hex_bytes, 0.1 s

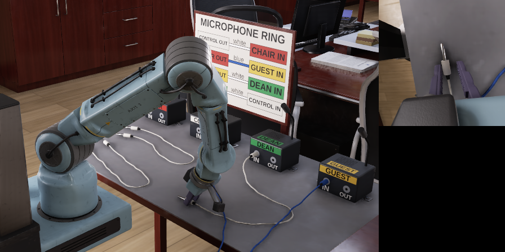R 9 799 1373, -36 88 29, 63 0 78, 27. Base. Camera 814, 1 39 92, 100 -1 0

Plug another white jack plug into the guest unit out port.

800800800800800800FA2800800800
